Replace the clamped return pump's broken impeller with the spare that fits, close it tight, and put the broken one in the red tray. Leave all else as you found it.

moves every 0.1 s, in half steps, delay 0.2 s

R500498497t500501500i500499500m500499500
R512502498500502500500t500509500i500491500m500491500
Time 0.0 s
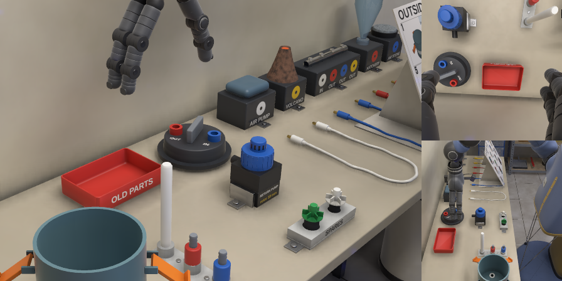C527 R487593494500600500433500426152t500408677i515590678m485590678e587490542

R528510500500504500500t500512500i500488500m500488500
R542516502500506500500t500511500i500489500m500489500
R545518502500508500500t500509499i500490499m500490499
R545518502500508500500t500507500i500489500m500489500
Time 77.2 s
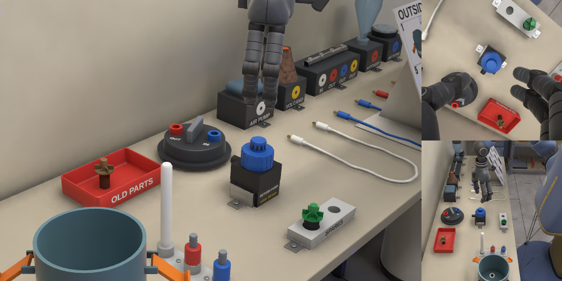C527 R527602498500600500480500402062t500457676i515541678m485541678e608493568

done
